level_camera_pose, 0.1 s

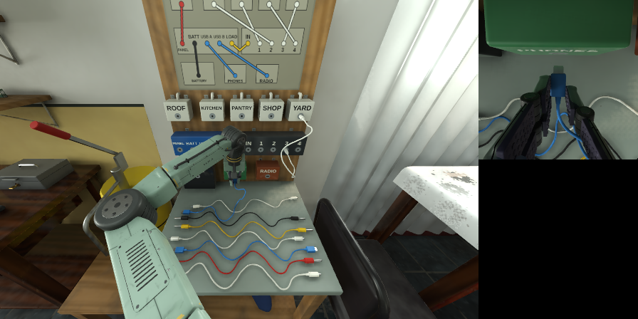R -20 474 566, 0 97 24, 100 0 1, 17. Base. Head 0 33. Camera 578, 0 54 84, 100 0 0
R495619391500597524600500501017 B500500500 E500500

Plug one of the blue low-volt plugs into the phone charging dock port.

R495619393500597525600500500000
